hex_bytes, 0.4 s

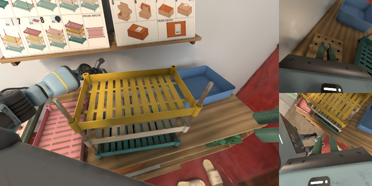R 197 165 89, -49 82 29, 51 0 86, 24. L -148 479 592, 69 57 44, 53 0 -85, 11. Base. Head 15 46. Camera 624, 0 72 70, 100 0 0

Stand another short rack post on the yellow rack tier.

800800800800800800C8D6CE8CE4767ED851815FFF800800800800800
